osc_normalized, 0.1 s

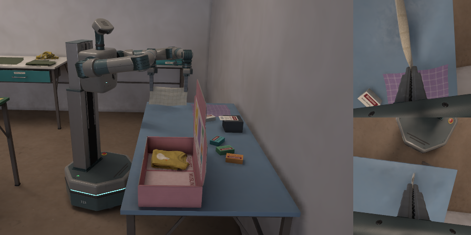R 431 54 153, 1 0 -100, -30 96 -1, 2. L 668 134 152, 0 0 -100, -30 96 0, 2. Base. Camera 1259 -2016 752, -27 90 -34, 95 30 3

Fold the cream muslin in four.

[0.000, 0.000, 0.000, 0.000, 0.000, 0.000, 0.97, 0.000, 0.000, 0.000, 0.000, 0.000, 0.000, 1.00, 0.000, 0.000, 0.000]
